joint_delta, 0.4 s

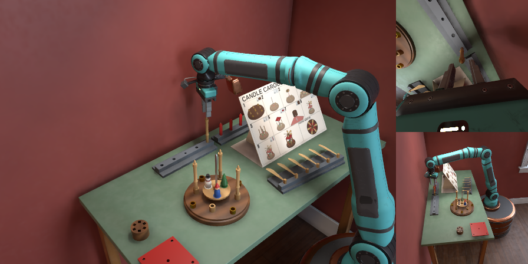R joints -11 13 84 0 83 124, 780 134 183, 0 0 -100, 92 -39 0, 33. Camera -178 1022 961, 63 -55 -56, -68 -74 -4

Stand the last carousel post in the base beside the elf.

R499503523500473501500
